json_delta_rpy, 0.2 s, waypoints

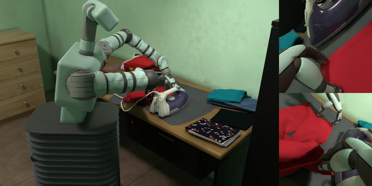R 352 285 53, -16 14 -98, 86 50 -7, 0, tips 12 36 105, 19 44 106, 4 40 104. L 500 451 22, 0 0 -100, -71 71 0, 61, tips 12 -2 105, 18 -76 106, 3 -77 105. Camera 331 -1213 788, -2 91 -42, 100 2 -1

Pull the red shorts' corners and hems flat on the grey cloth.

{"right": {"position": {"x": 0.2, "y": -0.1, "z": -0.1}, "rotation": {"roll": 0.0, "pitch": 0.0, "yaw": -0.1}, "thumb": {"thumb_x": 7.3, "thumb_y": 43.7, "thumb_z": -31.0}, "index": {"index_x": -5.0, "index_y": -32.4, "index_z": -20.1}, "middle": {"middle_x": 0.6, "middle_y": -12.0, "middle_z": -8.2}}, "left": {"position": {"x": 0.2, "y": -0.4, "z": -5.6}, "rotation": {"roll": 0.1, "pitch": -0.1, "yaw": 0.0}, "index": {"index_x": 0.0, "index_y": -0.2, "index_z": 0.0}, "middle": {"middle_x": 0.1, "middle_y": 0.1, "middle_z": 0.0}}}
